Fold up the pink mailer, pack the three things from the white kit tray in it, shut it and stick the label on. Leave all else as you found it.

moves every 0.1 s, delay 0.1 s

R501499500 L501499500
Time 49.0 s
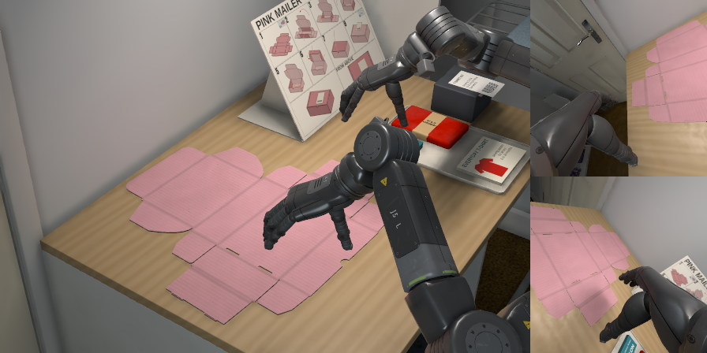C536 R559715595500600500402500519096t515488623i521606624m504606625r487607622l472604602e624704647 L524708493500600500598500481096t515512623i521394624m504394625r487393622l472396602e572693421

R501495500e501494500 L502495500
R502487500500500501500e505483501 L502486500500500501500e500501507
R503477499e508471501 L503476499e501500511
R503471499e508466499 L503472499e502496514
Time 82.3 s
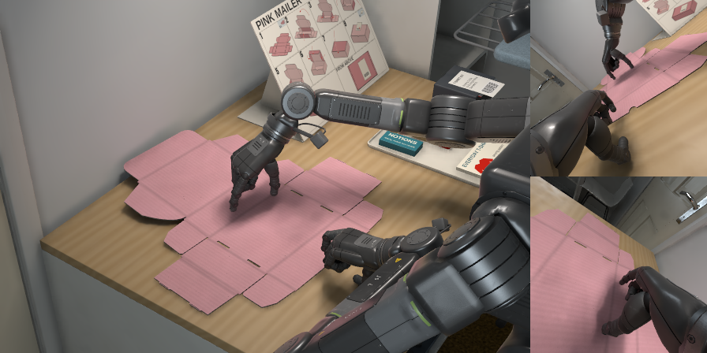C536 R499752575496600503417498444057t515498625i515596625m506543574r490540566l478539560e596709582 L541755528470593523573537443034t515487610i515420610m506457575r490460566l478461560e520731445

hold
B503503497
B512510489
B522517481
L497500500 B525519479
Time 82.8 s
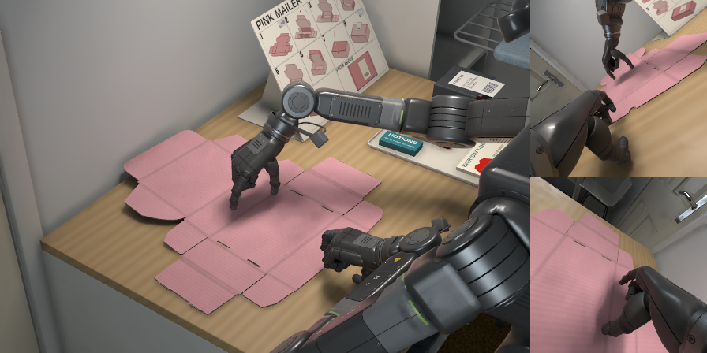C536 R499751577495600503417498445057t515498625i515596625m506543574r490540566l478539560e595709583 L540755528470593523572538442034t515487610i515420610m506457575r490460566l478461560e517731446

B518513485
L501499500
hold
hold
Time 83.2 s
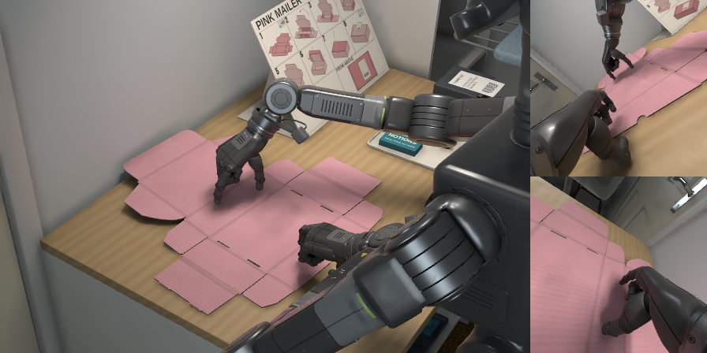C536 R491753582497600503414499448057t515498625i515596625m506543574r490540566l478539560e590709584 L530756532472593524570537439034t515487610i515420610m506457575r490460566l478461560e507731451

hold
hold
hold
hold
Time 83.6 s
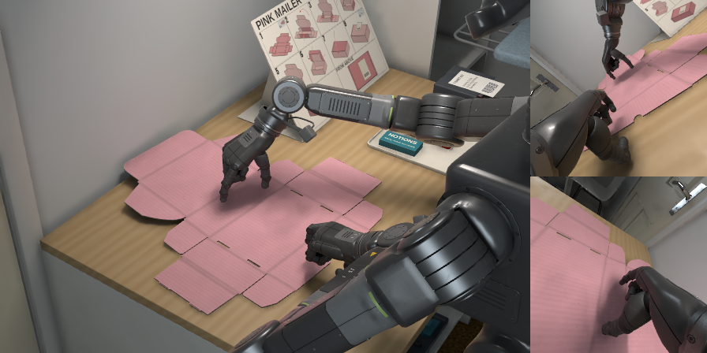C536 R494752582496600503414498448057t515498625i515596625m506543574r490540566l478539560e590709584 L533756532472593524570537439034t515487610i515420610m506457575r490460566l478461560e507731450

hold
R502498500
hold
hold
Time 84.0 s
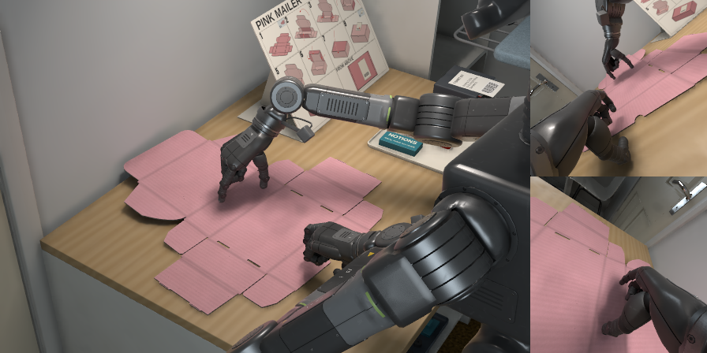C536 R493751582496600503414498448057t515498625i515596625m506543574r490540566l478539560e590709584 L533755532472593525570538439034t515487610i515420610m506457575r490460566l478461560e507731450

R499507500 L499501501
R499515501 L497503502
R499518501 L496504503
R500515500 L496504504
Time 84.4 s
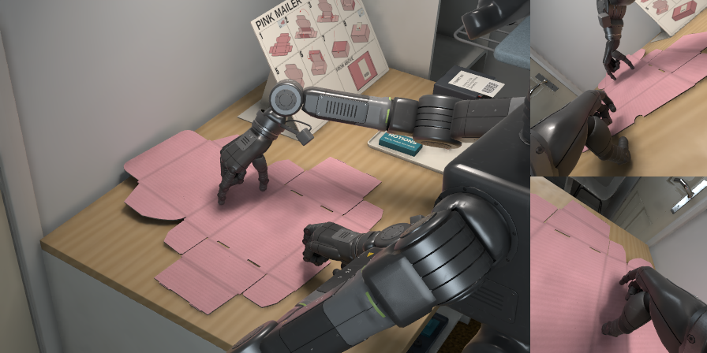C536 R493754583496600503414498448057t515498625i515596625m506543574r490540566l478539560e590709583 L532756532472593524570537439034t515487610i515420610m506457575r490460566l478461560e507731450

R501509499 L492502507500500499500
L487501512499500499500
L483500515498500498500
Rt501504500 L484500515
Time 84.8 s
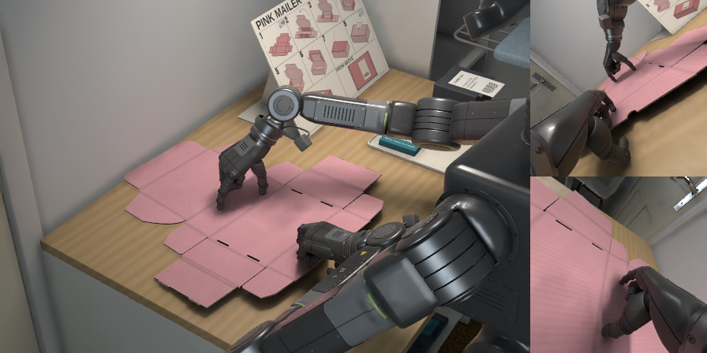C536 R492757582496600504414499448059t514495624i515596625m506543574r490540566l478539560e589710582 L529757535472593524570537439034t515487610i515420610m506457575r490460566l478461560e506730450

L489499510499500499500
Rt501505501 L496499504e497496503
Ri499499500
Rt501505501
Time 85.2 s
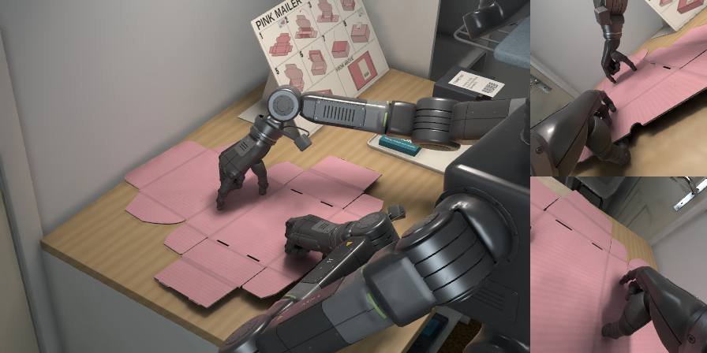C536 R492757582497600504414499448059t515496624i516597625m506543574r490540566l478539560e589710582 L524758539474594522571534438034t515487610i515420610m506457575r490460566l478461560e505728451

Rt501506501
Rt501503501i499503500
R502506501
R507499499499499501500t502506502i500499501
R515487497499496500500t501505501
R523480493498491500500t501507501i501493501m500500499r500500499l500500499
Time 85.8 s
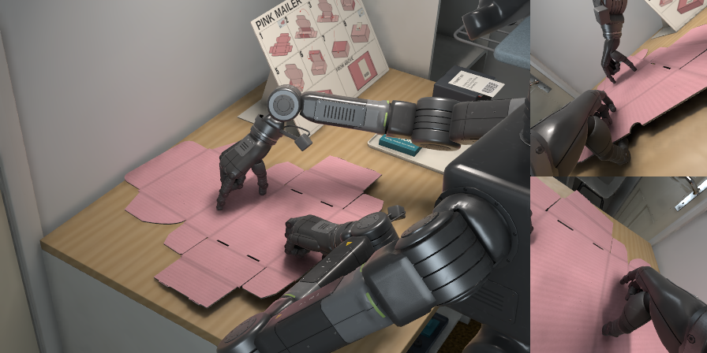C536 R494756582497600504415500447057t515499625i514598626m506543574r490540566l478539560e589710582 L524758539474594522571534438034t515487610i515420610m506457575r490460566l478461560e504728452

R527480490498486500500t500510500i501488501m500500497r500500497l501500497
R530487489498483498500t500516500i501482501
R530490489498483497500t500494499i500505499m500500502r500500501l500500501
R533493487498486498500m500500503r500500502l500500502
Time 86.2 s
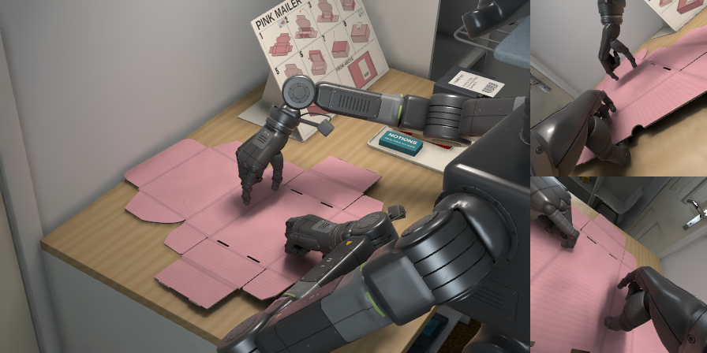C536 R506749578499600501428500430038t515511625i516583627m506543572r490540564l479539558e597710587 L524758539474594522571534438034t515487610i515420610m506457575r490460566l478461560e504728452

R538499483499491499500
R536507483499496499500
R524516487
R512520493t500499500
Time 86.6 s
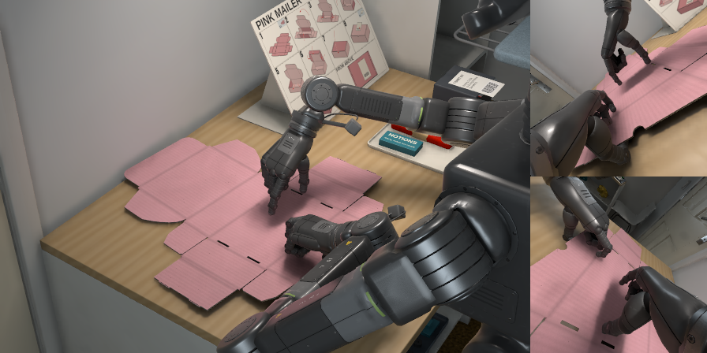C536 R518751573499600500434500425056t515498625i515596625m506543574r490540566l479539559e606714590 L524758539474594522571534438034t515487610i515420610m506457575r490460566l478461560e504728452

R504519497
R500515499
R500516499
R501516499
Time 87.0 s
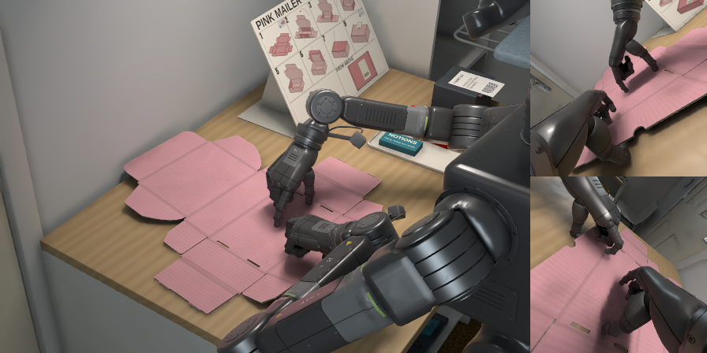C536 R519756572500600500434499425058t516497624i515595626m506543574r490540566l479539559e609718589 L524758539474594522571534438034t515487610i515420610m506457575r490460566l478461560e504728451

Rt498502500
Lt500500499
Ri500503499
Rt499504501
Rt498504501 L499497501
Rt498505501i499504500 L495487502498500498500
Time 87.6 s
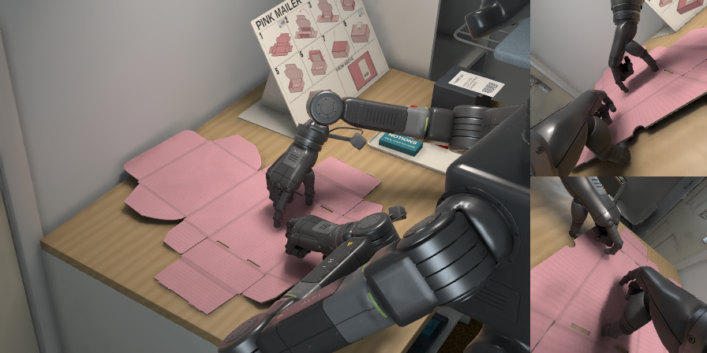C536 R519757572499600500434499425058t516495624i515594625m506543574r490540566l479539559e609718589 L525758539474594523571535438033t515486610i515420610m506457575r490460566l478461560e504728451

L491477505497500497500
Ri500504500 L487472509498500497500
Rt498505500 L484474513499500498500t499498498
Ri500504499 L480478517e489485511
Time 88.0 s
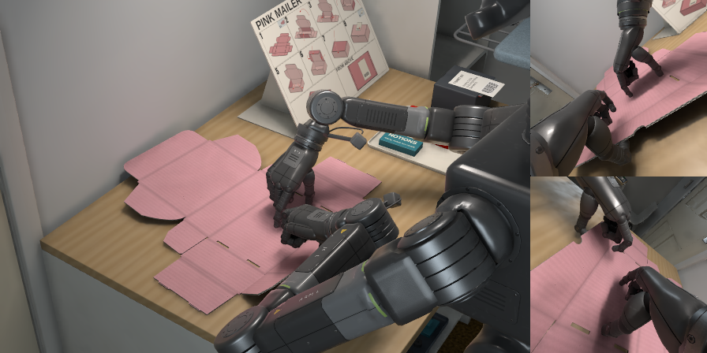C536 R519756572499600500434499425058t515496624i515595626m506543574r490540566l479539559e609718589 L522752540476595520572531438035t516488610i515420610m506457575r490460566l478461560e502725453

Ri500505499e502502500 L477484520499500499500
Rt498505501 L474493523498500497500
Rt498506501 L472501524497500496500t500497499
L473509522496500496500t500497499
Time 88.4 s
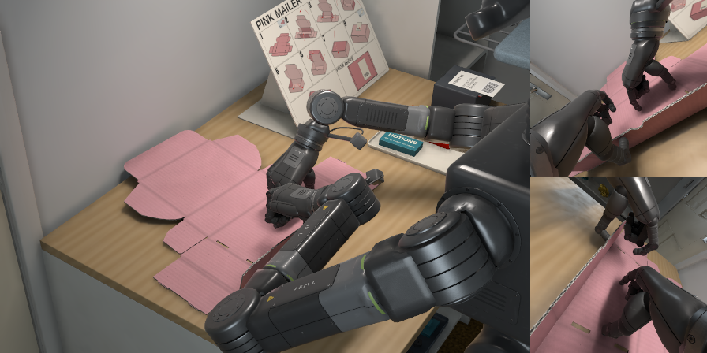C536 R519757572499600500434500425059t515496624i514598625m506543574r490540566l479539559e609717589 L513745548479596519572528437035t516488609i515420610m506457575r490460566l478461560e499720458

Ri501501500 L478513519496500496500
L486511512t499497499
Rt498507501 L494504504
Ri501500500 L507495492502500502500
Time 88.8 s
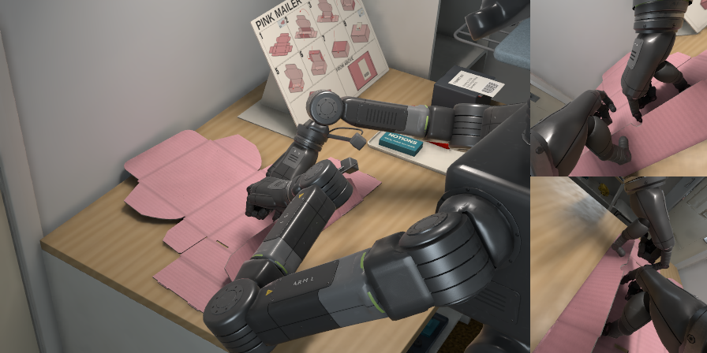C536 R519757572500600501434500425059t515496624i514598625m506543574r490540566l479539559e609717589 L506748554483597515573523436033t516486608i515420610m506457575r490460566l478461560e499719460

Ri501499500 L517487482503500504500t498500504i500498504e499501493
L521485473503500504500t497506512i500492512e498501489
Rt498508502 L517486468502500503500t497511515i500487514e496500484
Ri502498501 L508485463t496512511i500491509e493497476
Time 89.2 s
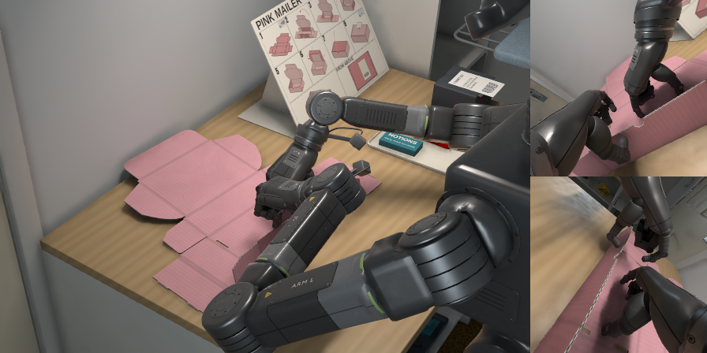C536 R519757572500600500434500425059t515496624i515598625m506543574r490540566l479539559e609717589 L511744549479596518572528437036t515488613i515416616m506457575r490460566l478461560e498719458

R502515501500499501500 L497481463t503506505i500500501e490491472
R503515500504499505500i502497501 L481479483499499498500t504503502i500500501e488485482
R505515498509499510500t497509501 L467481506497499497500t504506500i500493500e488482496
R506516497512499514500 L457490524495499496500t500508500i500492501e490483505
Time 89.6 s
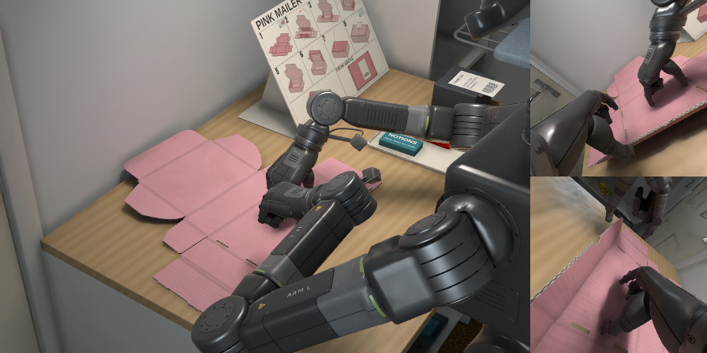C536 R519757572497600503434500425059t516497625i515598625m506543574r490540566l479539559e610717590 L511737536478596519572529437051t515498625i515409624m506457575r490460566l478461560e495716448

R506516498513499515500i501497501 L453500528495499495500t499508499i500493500e492486507
R505516498512499514500 L453506528496499494500e494489508
R505516499512499514500t498510500i502496501 L452507528496499495500t500503500i500498500e496490512
R504516499512499514500 L451507529496500495500t500505499i500496499e497489516
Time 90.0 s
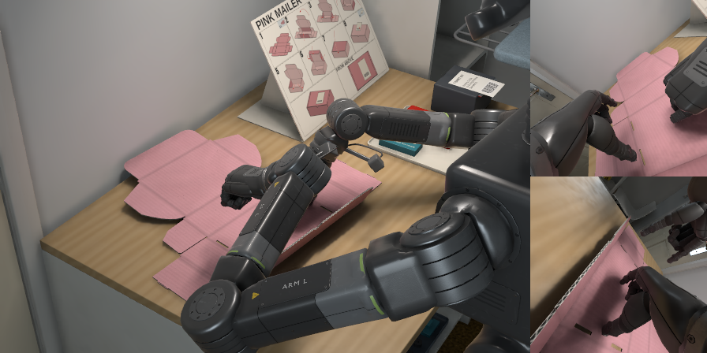C536 R520757571477595521434501425059t514497625i514597625m506543574r490540566l479539559e620721590 L494735545485598513575520437065t515507624i515398625m506457575r490460566l478461560e491710451

R504515499512499514500 L452508529496500495500
R503515498513499514500t502509501i504494501 L451509529496499495500
R503514498513499513500t504508501 L453509529496499495500
R503513498513500513500t506507501 L452510528496499495500
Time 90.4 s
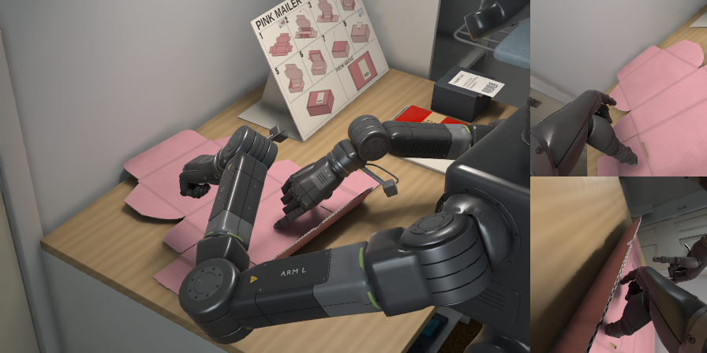C536 R521757570458583536434499425056t509500624i513598625m506543574r490540566l479539559e629726588 L475738556492599507576511436071t515512623i515395624m506457575r490460566l478461560e490706459

R503512499513500512500t507506501i505494502 L453511527496499496500
R502511499509500507500t509505501i506493502 L455511526496499496500
Rt510505501 L457510525496500496500
Rt510504502 L470507518
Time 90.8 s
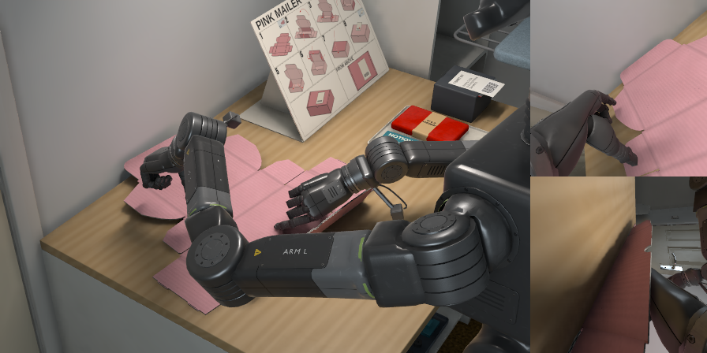C536 R521758570444568547435498424055t510501624i513597625m506543574r490540566l479539559e637730584 L457742566499600501578501437071t515512623i515394624m506457575r490460566l478461560e493701473

Rt511504502i506493502
R502510501t511503501i506493502 L497502502
Rt512503501
Rt513502501
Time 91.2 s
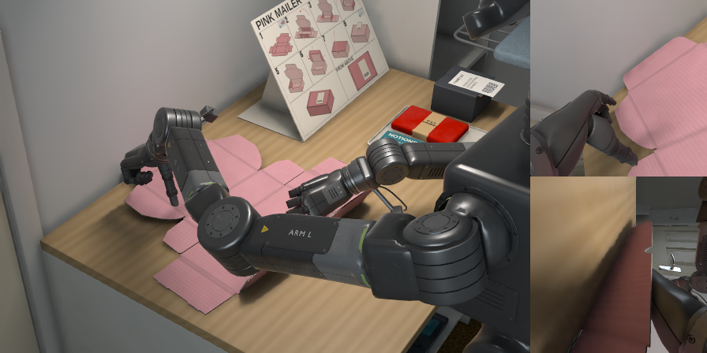C536 R521757570443567548435499424055t511500625i514596625m506543574r490540566l479539559e637730584 L449743570501600499577498437071t515512623i515394624m506457575r490460566l478461560e496697482

Ri506493502
Rt514502500
R502511501t514501500 Lt500501500i501499500
Rt515501500i506493501 Lt500506498i502493497m500497510r499500503l501500501
Rt515501500 Lt499514493i503489494m498477532r498493526l501501512
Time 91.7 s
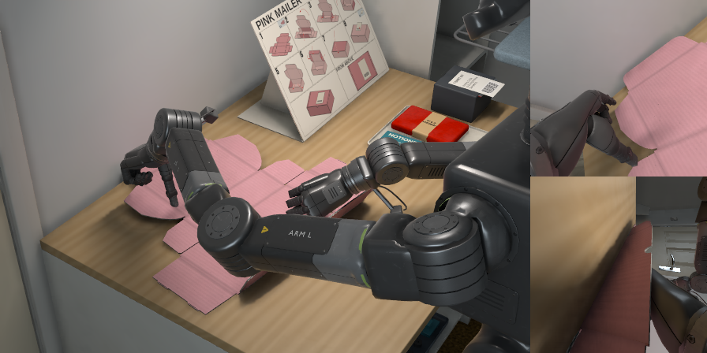C536 R521757570443567547435498424055t512500624i515596626m506543574r490540566l479539559e637730584 L449743570501600499577499437073t515513623i515393623m506456575r490460566l478461560e496697482

Rt515500500 Lt500519487i504482488m497439538r495462547l497483538
Rt515500500 Lt500517487i504481486m498426523r495421537l492442540
Rt516500500 Lt501511490i503487489m500436500r499418511l488419513
Lt498505495i502493493m501467492l493433486
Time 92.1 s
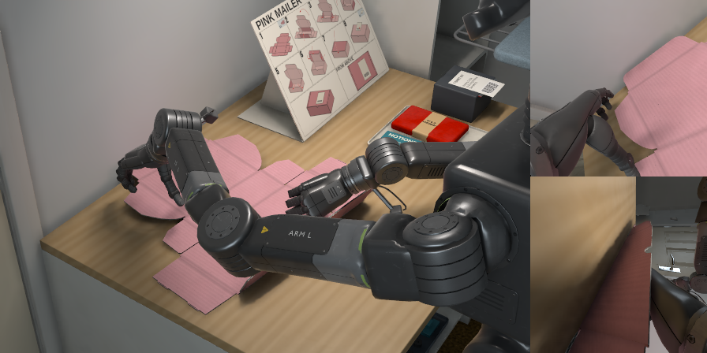C536 R520757570443567547435499424056t513499624i515595625m506543574r490540566l479539559e637730584 L449744570501600499577499437096t515533610i520375612m503391615r486405616l473426605e496697482

Rt517500500 Li501497497l498467479
Ri505494501 Lt500501499r501494496
Rt517500500 L499506501
L497520504r500499499
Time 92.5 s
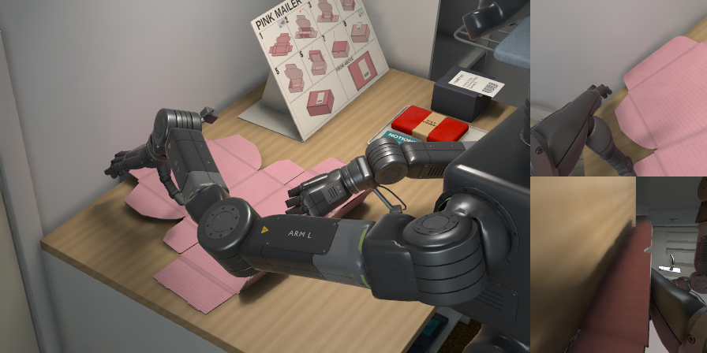C536 R520757570442567548435499424056t513499624i516595625m506543574r490540566l479539559e637730584 L449744570501600499577499437096t514536607i521371607m504370608r488370605l469376584e496697482

Rt517500500i504495502 L496531505l500499499
Rt518500500 L497533504
Rt518499500 L499527501
L502520498
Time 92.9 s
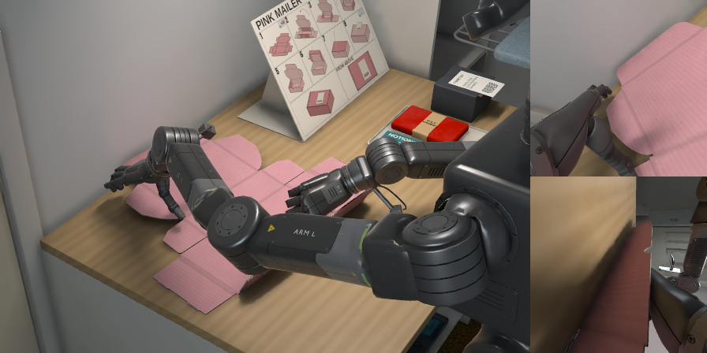C536 R520757570443567548435499424055t514499625i516595626m506543574r490540566l479539559e637730584 L447755572501600499577498437096t515537606i521371607m504370608r488369604l469375583e499700486

L505512496e498505494
Rt519498499 L507505494
L507500494
Ri504496500 L505500495
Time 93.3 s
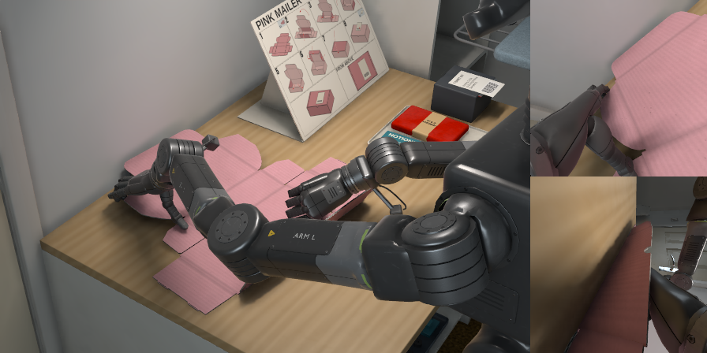C536 R520757570443567548436499423056t514498625i516595626m506543574r490540566l479539559e637730584 L449759570501600500577499437096t515537606i521368605m504370608r488369604l469375583e499703483

hold
Ri504497500
Rt519498499 Li500506504
Ri503497501 L502499499i500506505
L503492498i500507505
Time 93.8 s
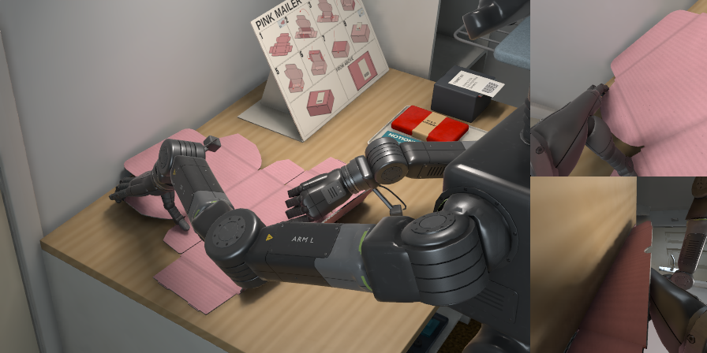C536 R520757570443567548436499424056t514498624i516595625m506543574r490540566l479539559e637730584 L450759570501600499578499437096t515537606i521367604m504370608r488369604l469375583e498703482

L504483497i500508506
L506476496500501500500
Rt520498498i503498501 L507472494i500509506
L510469491500502500500
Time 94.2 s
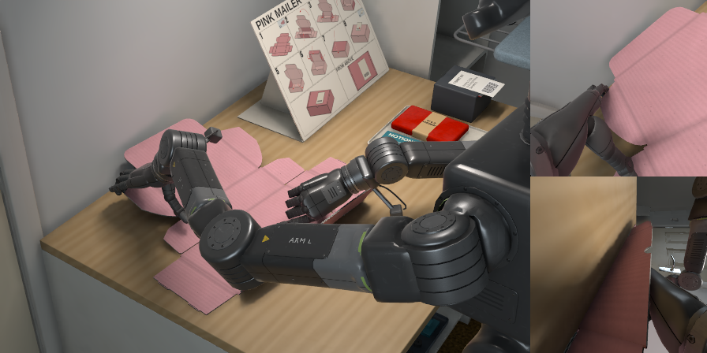C536 R520757570443567548436499423056t514498624i515595625m506543574r490540566l479539559e637730584 L451752569501600500577499437096t515537606i521367605m504370608r488369604l469375583e497702480

L512466489i501509506
L514465487500503500500
L516465485500504500500
Rt520499500 L519466482500504500500i502508506
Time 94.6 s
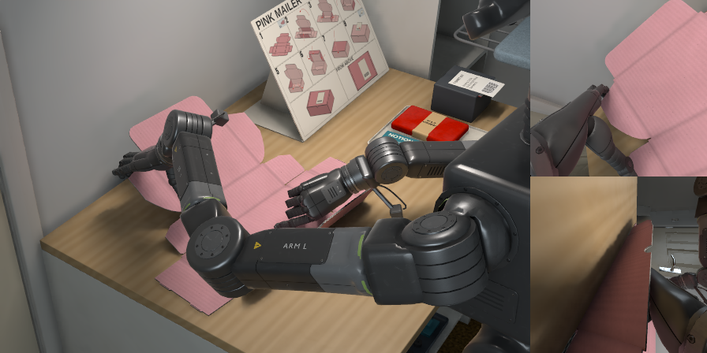C536 R520757570443567548436500423057t515497624i515595626m506543574r490540566l479539559e637730585 L455739565500600500576500435096t515537606i520370606m504370608r488369604l469375583e492700473

Rt519499500 L522466479499504500500e488491476
L525468476499505500500i502508505e488490475
R504513502498502498500i502499501 L527470473499506500500
L528473471499508499500i502507504
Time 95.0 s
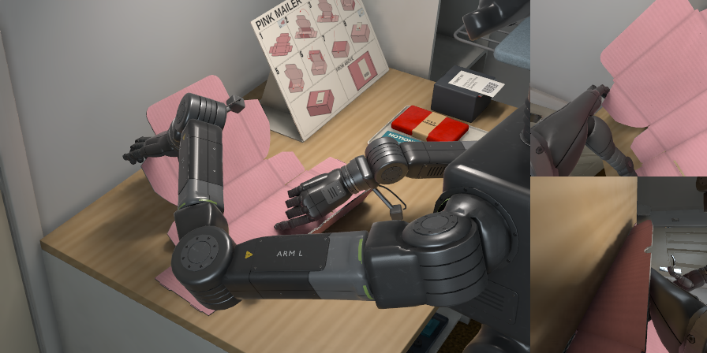C536 R520757570443567548436500424057t515497624i515595626m506543574r490540566l479539559e637730584 L463726556499600501573502431096t515537606i521371608m504370608r488369604l469375583e488696464

Rt520499499 L528477469499509499500
R503512502i503499500 L527482467498513499500i502504503
L526487465498517499500
L525492463498521499500i501503502
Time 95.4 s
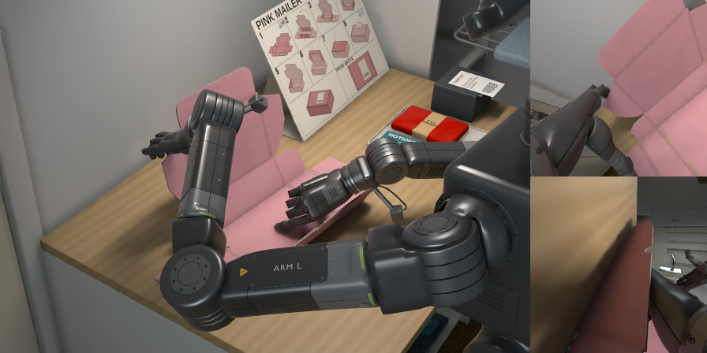C536 R521757570443567548435500424056t515498624i515595626m506543574r490540566l479539559e637730584 L473717544499600501563501422096t515537606i521373609m504370608r488369604l469375583e485695452

Ri503499500 L524495464499521499500i501502502
L522499465499521499500i501501501
L521502466499520499500
Ri503499501 L522507465499520499500i501501501e505496458
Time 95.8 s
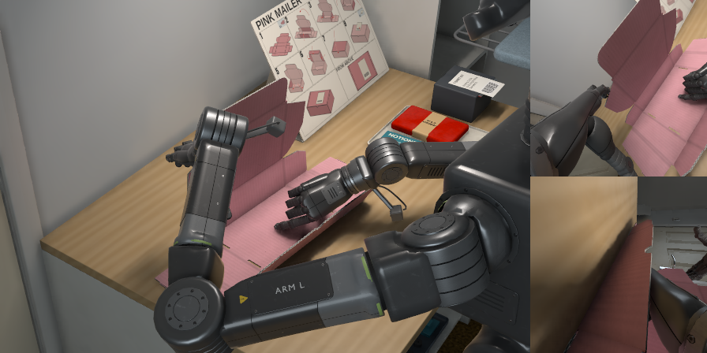C536 R520757570443567548435500424057t515498624i515596625m506543574r490540566l479539559e637730584 L482715530499600501539501408096t515537606i522373609m504370608r488369604l469375583e485695436

L522512466499520500500i501500500
L521517469499518500500
Ri503500501 L520520473499515500500i500500499
L518522476499513499500
